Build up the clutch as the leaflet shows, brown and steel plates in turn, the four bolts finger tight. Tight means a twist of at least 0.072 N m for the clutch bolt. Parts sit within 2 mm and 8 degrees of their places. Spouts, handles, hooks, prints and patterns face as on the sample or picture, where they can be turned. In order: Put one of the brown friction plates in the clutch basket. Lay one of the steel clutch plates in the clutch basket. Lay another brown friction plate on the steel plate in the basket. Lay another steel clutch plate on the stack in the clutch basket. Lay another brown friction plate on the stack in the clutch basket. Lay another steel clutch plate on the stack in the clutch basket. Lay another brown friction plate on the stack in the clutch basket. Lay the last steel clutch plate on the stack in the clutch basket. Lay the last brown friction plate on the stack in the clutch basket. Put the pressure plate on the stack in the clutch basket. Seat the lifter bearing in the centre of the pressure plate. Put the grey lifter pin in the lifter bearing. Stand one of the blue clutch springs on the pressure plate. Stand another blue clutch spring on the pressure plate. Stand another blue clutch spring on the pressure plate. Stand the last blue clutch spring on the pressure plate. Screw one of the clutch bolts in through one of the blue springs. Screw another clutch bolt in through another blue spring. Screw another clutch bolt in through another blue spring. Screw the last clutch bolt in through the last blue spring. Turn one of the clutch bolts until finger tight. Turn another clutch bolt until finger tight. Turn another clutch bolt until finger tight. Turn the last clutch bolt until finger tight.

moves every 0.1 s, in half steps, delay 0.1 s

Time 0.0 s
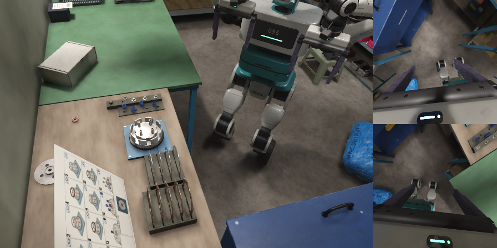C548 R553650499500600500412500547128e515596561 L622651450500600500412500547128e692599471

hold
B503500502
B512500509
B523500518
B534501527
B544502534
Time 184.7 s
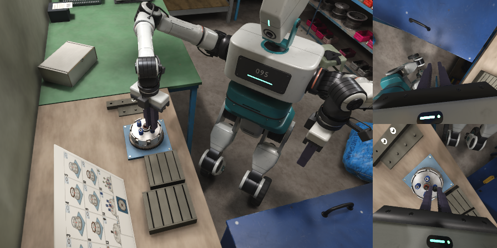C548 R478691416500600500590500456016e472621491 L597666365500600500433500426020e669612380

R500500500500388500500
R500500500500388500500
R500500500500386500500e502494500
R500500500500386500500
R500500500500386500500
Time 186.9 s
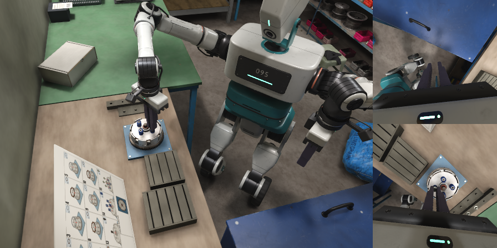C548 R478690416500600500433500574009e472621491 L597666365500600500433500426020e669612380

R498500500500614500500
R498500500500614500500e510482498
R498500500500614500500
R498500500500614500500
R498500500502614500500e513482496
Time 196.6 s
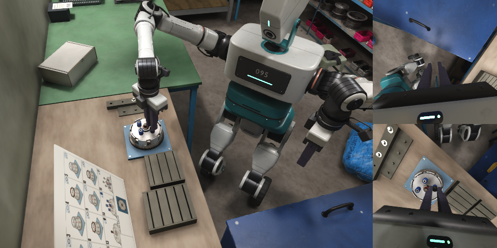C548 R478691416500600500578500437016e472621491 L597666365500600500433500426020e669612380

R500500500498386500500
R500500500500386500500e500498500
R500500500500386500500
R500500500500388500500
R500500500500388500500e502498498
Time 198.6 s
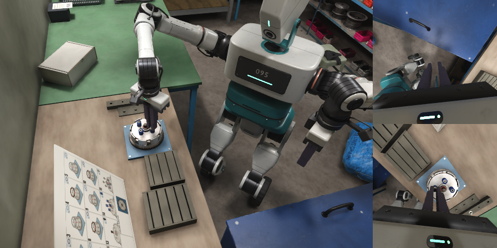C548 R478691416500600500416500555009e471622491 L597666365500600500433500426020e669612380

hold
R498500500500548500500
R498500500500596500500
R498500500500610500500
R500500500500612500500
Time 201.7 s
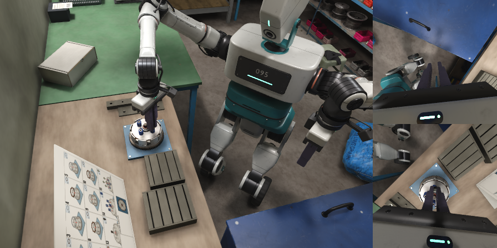C548 R478691416500600500445500417010e477612490 L597666365500600500433500426020e669612380

hold
R500500500
R502496500
R502490500500498500500
R501484504500480500500
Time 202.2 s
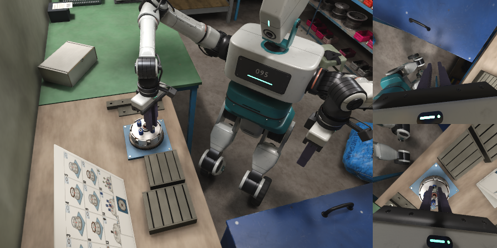C548 R478691416500600500444500417017e477612491 L597666365500600500433500426020e669612380

R498482514500448500500e491510516
R499486539500418500507e481518542
R498494571500400500500e474526571
R498498594500392500500e473536592
R497500602500390500500e478548599
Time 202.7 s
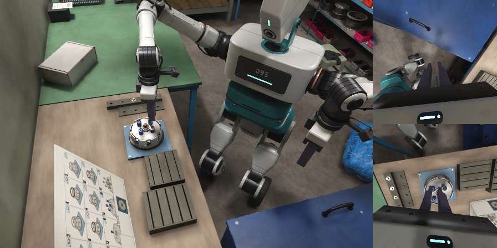C548 R478687428500600500508500400018e474615500 L597666365500600500433500426020e669612380

R496500604500390500500e485558600
R496500606502390500500e490566597
R498502606502388500500e498572592
R498508606502388500500e503588589
R497522602502392502500
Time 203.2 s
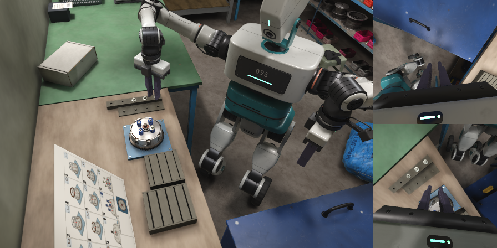C548 R477687457500600499591499459024e470632528 L597666365500600500433500426020e669612380

R496544596502396502500
R497556580504398499500
R499556555504396499500
R499544531502412500500
R500524512502444500500
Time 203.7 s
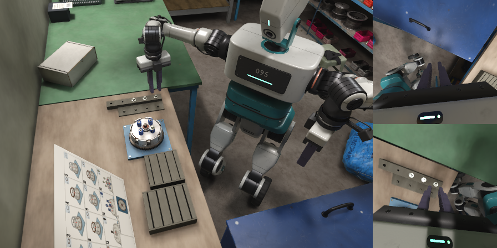C548 R477700477500600499584500554024e475661546 L597666365500600500433500426020e669612380

R500508502502472500500
R500502500
hold
hold
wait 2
R500506500
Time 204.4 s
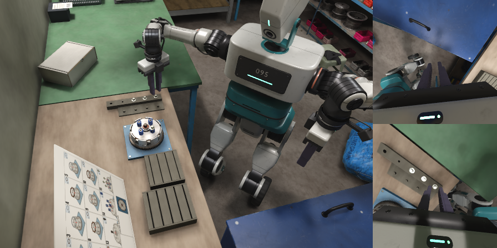C548 R476702478501600500572500569024e477664547 L597666365500600500433500426020e669612380

R500512500
R498522502
R498530502
R500526502
R500514502e506500509
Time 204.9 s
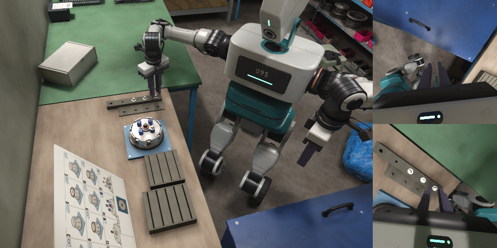C548 R476706478501600500573499569024e478666548 L597666365500600500433500426020e669612380

R500506500e503496508
hold
hold
hold
R500500500500500502476
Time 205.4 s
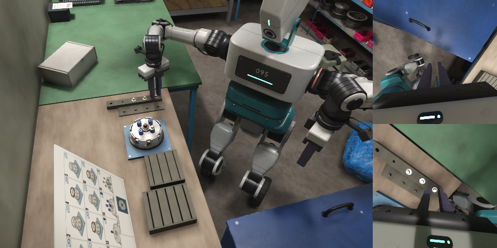C548 R476708478501600500573500569024e479666549 L597666365500600500433500426020e669612380

hold
hold
hold
hold
hold
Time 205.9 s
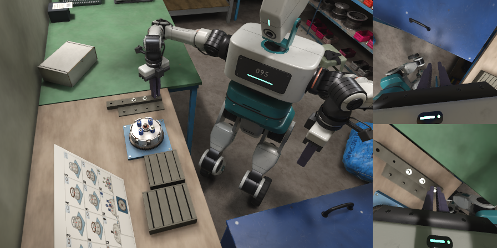C548 R476708478500600500573500569009e478666549 L597666365500600500433500426020e669612380

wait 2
R500490500
R500474500
R500444500
R500424500500498498500
R500438498500492498500
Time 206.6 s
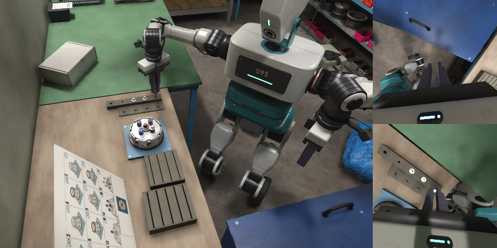C548 R476699478500600500572500569009e477664548 L597666365500600500433500426020e669612380

R500462498502488500500
R500474498502486500500e493474495
R499476496500484500500e498474498 Le500498502
R499478496500484500500e498476498 Le498500502
R500482498500486500500e497484496
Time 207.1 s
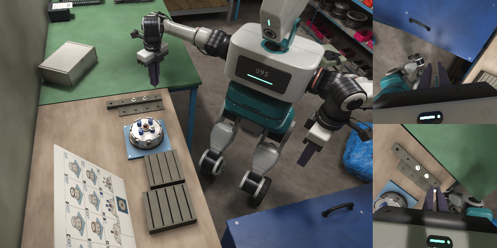C548 R476689478500600500563500578009e475656545 L597666365500600500433500426020e669612380

R500486498500490500500e497490496
Re498494498
hold
hold
hold
R498498488500496500500
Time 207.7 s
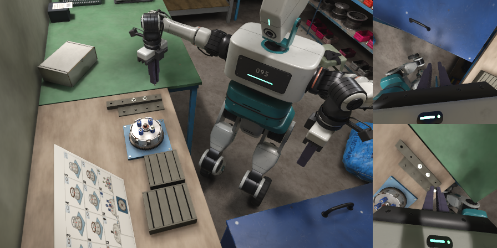C548 R476687477500600500558500581009e474653544 L597666365500600500433500426020e669611380

R494496475500486500500
R489494447500452500500
R484492418498416500500
R479490402498398500500e480426430
R478490398498392502500e487420427
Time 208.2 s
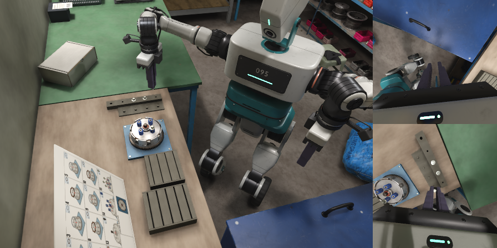C548 R474686466501600501526499597009e470645536 L597666365500600500433500426020e669611380

R476488399496390503500e494426420
R478494396498390500500e500432415
R478496396498396500500
R479498400496408503500
R481502416496442501500
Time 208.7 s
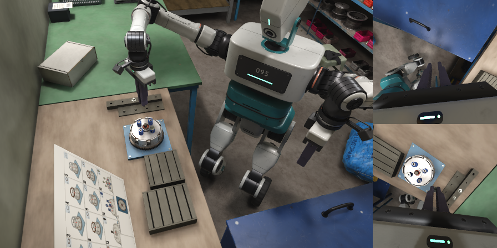C548 R468684438501600501430500572009e469626512 L597666365500600500433500426020e669611380

R488506439498478500500
R492508467
R498510488
R500508498498500500500
hold
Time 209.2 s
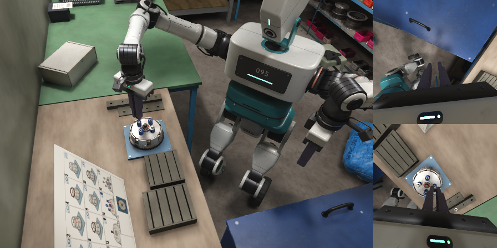C548 R465685423500600500414500551009e470623499 L597666365500600500433500426020e669611380

hold
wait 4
R500502500
R500504500
R500508500
R500510500
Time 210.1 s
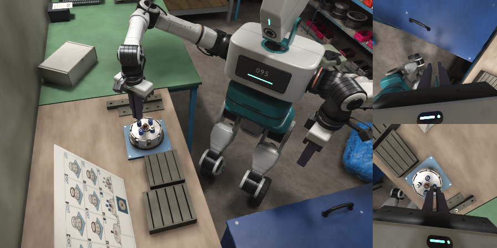C548 R465686423500600499414500551009e469623499 L597666365500600500433500426020e669611380

R500510500e504494499
R500508500e506488499
hold
hold
hold
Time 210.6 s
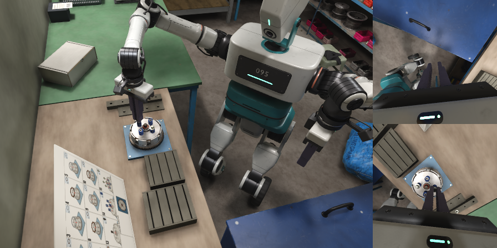C548 R465688423500600499414500551009e470622499 L597666365500600500433500426020e669611380

R500504500
R500508500
R500510500
R500508500500508500500
R500504500500550500500
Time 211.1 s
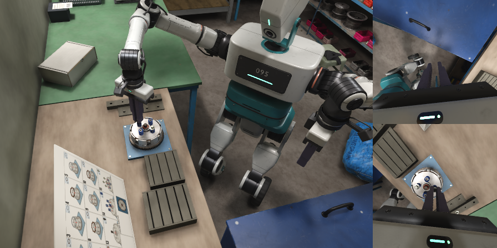C548 R465690423500600499414500551009e470623499 L597666365500600500433500426020e669611380

R500502502500594500500
R500502500500612500500e506488499
R500502500500614498500
R502502500500616498500
R502500500500618498500e508486497
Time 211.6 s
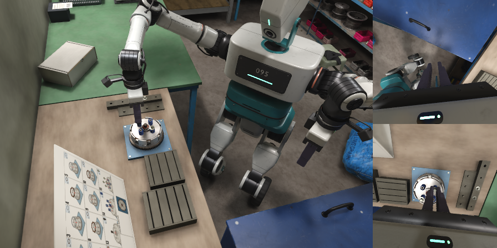C548 R465690424500600499489501599009e471620499 L597666365500600500433500426020e669611380

R502500500500616498500
R502500498500616498500
R502500498500616500500e510484496
R502500498500616500500
R499500496498616500500
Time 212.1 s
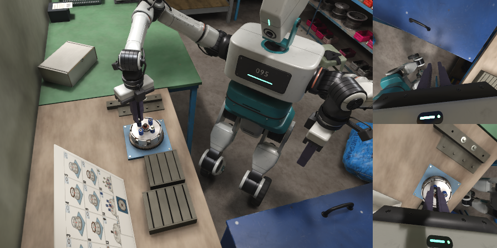C548 R465690424500600500585500553009e474615498 L597666365500600500433500426020e669611380

R499500496498616500500
R499500496498618500500e504492497
R499500496498618500500e500500500
R497500496498616500500e498502500
R497500496498616500500e502498500
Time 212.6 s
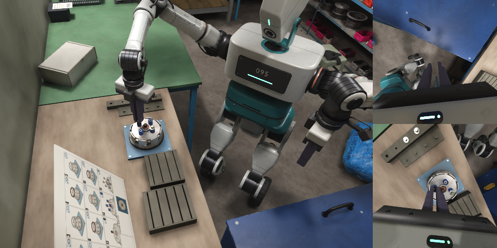C548 R465690424500600500585500447009e476611497 L597666365500600500433500426020e669611380

R497500496498616500500e500500500
R497500496500616500500e500500498
R495500497500618500500e496504501
R496500499500618500500
R496500499500616500500e500500502
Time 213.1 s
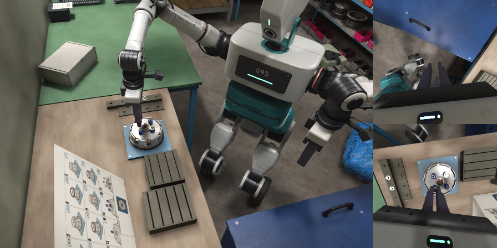C548 R465690424501600500489500401009e476611497 L597666365500600500433500426020e669611380

R496500499500616502500e496506503
R496500499500616502500e498504500
R496500501500608500510
R496500501500568500507
hold
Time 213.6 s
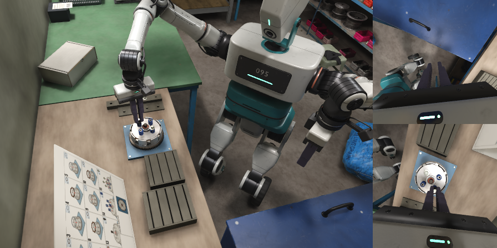C548 R465690423500600499409500459009e477610497 L597666365500600500433500426020e669611380

hold
R500498500500492500500
R502498500500452502500e490514504
R500500500500408502500
R500502500500390500500
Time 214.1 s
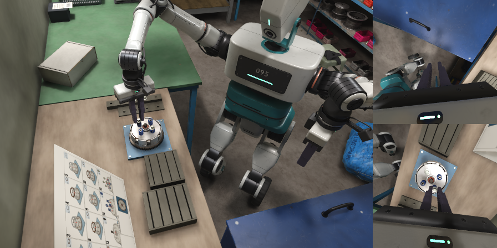C548 R465690423499600499420499441016e476611497 L597666365500600500433500426020e669611380

R500500500500386500500
R500500500500386500500e487522504
R500500500500388500500
R498502500500386502500
R500500500500386502500e489520504
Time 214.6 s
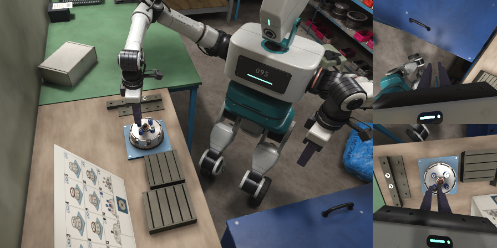C548 R465690424500600500515500401016e473616498 L597666365500600500433500426020e669611380

R502500500500386500500
R500502500500386500500
R500500500500388500500
R500500500500388500500e492518501
R498500500500386500500
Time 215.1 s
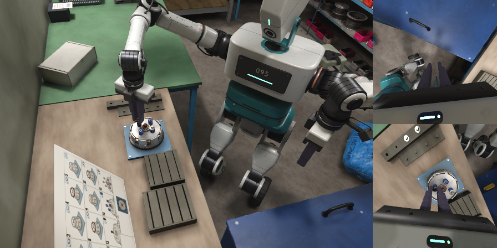C548 R465690424500600500595500468016e471620499 L597666365500600500433500426020e669611380

R498500500500386500500
R500500500500386500500
R502500500500386500500
R500500500500388500500
R500500500500388500500e504490501
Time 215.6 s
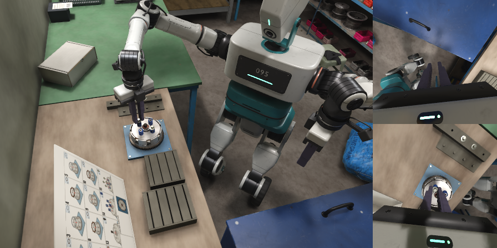C548 R465690424500600500572500569016e469623499 L597666365500600500433500426020e669611380

R500500500500386500500
R502500500500386502500
R500500500500386502500e500498502
R500500500500386500500
R500500500500386500500
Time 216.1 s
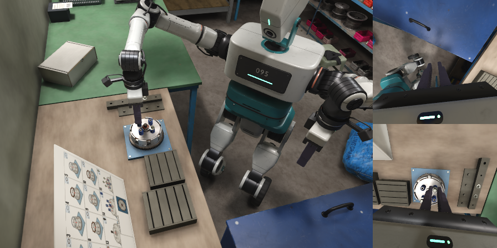C548 R465690423500600500472500596016e470622499 L597666365500600500433500426020e669611380

R500500500500394500484
R500500500500436500500
R500500500500478500500
R500500500
hold
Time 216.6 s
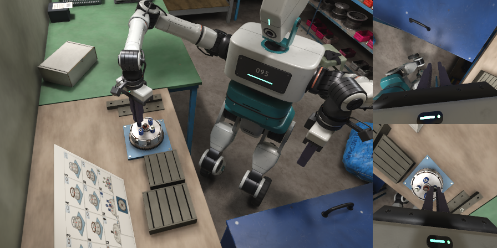C548 R465690423500600499421501562009e469624499 L597666365500600500433500426020e669611380

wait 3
R500500500500550500500
R500500500500598500500e504492499
R500500500500612500500
R500500500500612500500
R500500500500614498500e506488499
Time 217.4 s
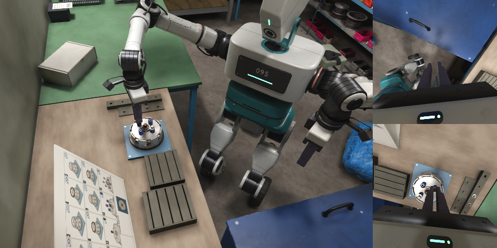C548 R465690424500600499469500595009e470622499 L597666365500600500433500426020e669611380

R500500500500614498500
R500500500500612500500
R500500498500614500500e506488499
R500500498500614500500
R500500498500614500500
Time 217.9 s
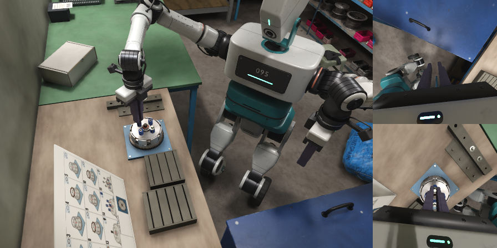C548 R465690424500600500570500572009e472618499 L597666365500600500433500426020e669611380

R500500498498614500500
R500500498498612500500e510484498
R500500498500612500500
R498500498500614500500
R498500498500614500500e504492499
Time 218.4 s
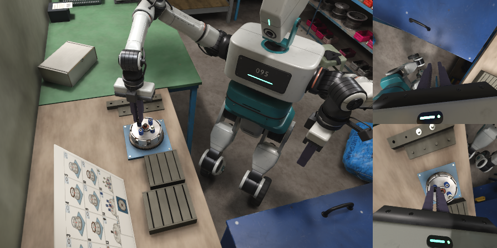C548 R465690424500600500596500472009e475613498 L597666365500600500433500426020e669611380

R498500498500614500500e500500500
R498500498500614500500e500502500
R498500498500614500500e502498500
R498500498500614500500e498500500
R498500498500614502500e500498500
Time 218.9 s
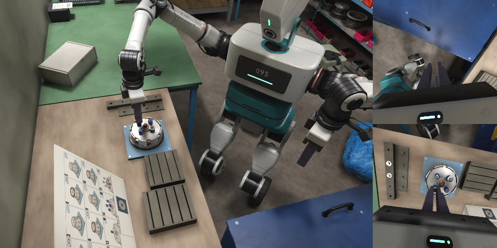C548 R465690424501600500519500402009e476611497 L597666365500600500433500426020e669611380

R498500498500612502500e500502500
R498500498500612500500e502500500
R498500500500614500500
R498500500500606500510
R498500500500566500507
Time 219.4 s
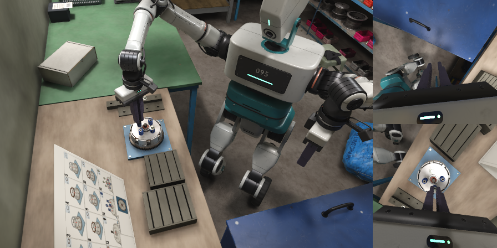C548 R465691424500600500422500438009e477610497 L597666365500600500433500426020e669611380

hold
R498500500
hold
hold
R500500500500492500500e494506503
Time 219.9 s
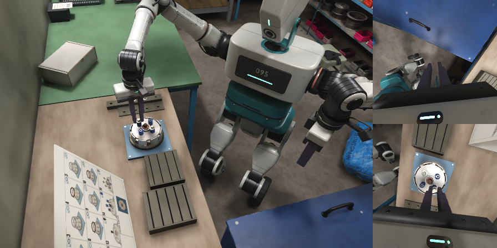C548 R465691424500600499407500463016e479608496 L597666365500600500433500426020e669611380

R500500500500452500500e487516504
R500502500500408502500
R500500500500390502500
R500500500500388500500e485524507
R500500500500386500500
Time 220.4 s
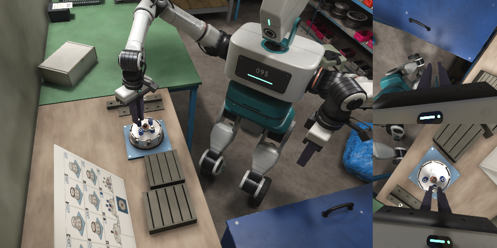C548 R465691424500600500443499418016e476611497 L597666365500600500433500426020e669611380

R500500500500386500500
R500500500500386500500e487520504
R500500500500388502500
R500500500500388502500
R500500500500386500500e490520504
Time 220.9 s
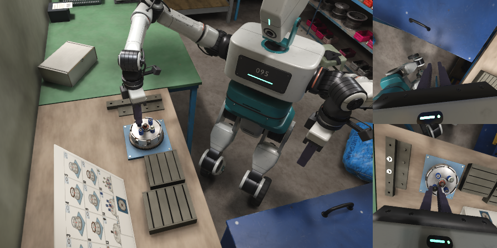C548 R465690424500600500546500411016e473617498 L597666365500600500433500426020e669611380

R500500500500386500500
R500502500500386500500
R500500500500386500500e492518501
R500500500500388500500
R500500500500388500500
